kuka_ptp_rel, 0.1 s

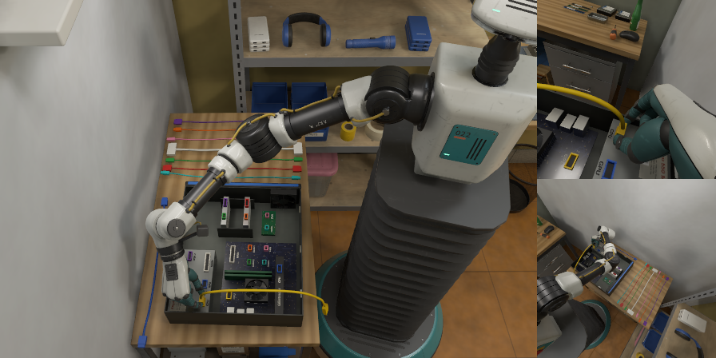R joints 6 58 64 102 -62 -39, 399 -531 99, -1 40 -92, 98 17 6, 5, tips 17 33 124, 16 61 125, 7 45 63, -11 43 56, -22 42 51. Torso joints 445. Base. Camera 777 -242 1215, -57 -16 -81, -26 96 0

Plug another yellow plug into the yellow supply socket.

PTP_REL {A1 -0.18, A2 0.07, A3 0.28, A4 0.01, A5 0.16, A6 0.17}
GRIP(0.0)
SET_thumb({thumb_x -1.4, thumb_y -18.1, thumb_z 9.0})
SET_index({index_x -3.1, index_y 17.9, index_z 10.0})
